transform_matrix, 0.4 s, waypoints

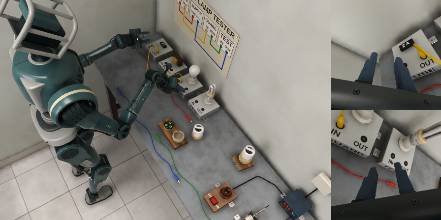R 592 -157 130, 65 -23 -72, 45 -65 62, 32. L 624 248 156, 89 21 -41, -22 -59 -77, 32. Base. Camera -22 -923 1459, 31 44 -84, 85 -52 4
right matrix: 0.609 0.449 0.654 0.592 0.726 -0.648 -0.231 -0.157 0.320 0.615 -0.721 0.130; gripper: 0.032
left matrix: 0.406 -0.222 0.887 0.624 -0.778 -0.594 0.207 0.248 0.480 -0.773 -0.414 0.156; gripper: 0.032
base: 0.000 0.000 0.000

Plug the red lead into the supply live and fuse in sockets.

right matrix: 0.590 0.593 0.548 0.569 0.808 -0.438 -0.395 -0.211 0.006 0.676 -0.737 0.150
left matrix: 0.591 -0.417 0.691 0.594 -0.805 -0.357 0.473 0.285 0.049 -0.836 -0.547 0.168
